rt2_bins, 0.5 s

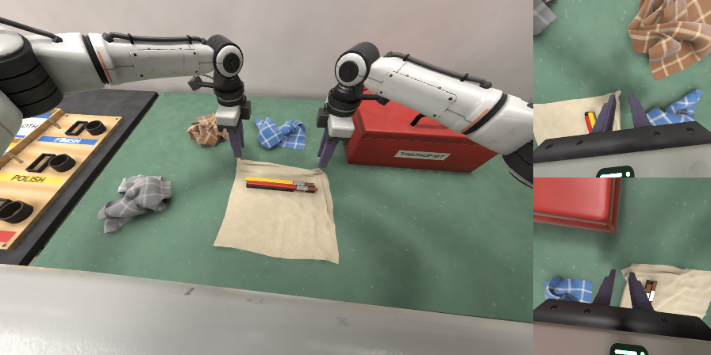R 527 -121 848, 0 0 -100, -100 1 0, 31. L 544 134 846, 0 0 -100, 100 -2 0, 30. Base. Head 6 54. Camera 143 7 1267, 58 6 -81, 10 -99 0

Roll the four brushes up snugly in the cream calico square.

0 127 129 120 128 128 128 199 125 128 120 128 128 128 195 128 128 128 128 128
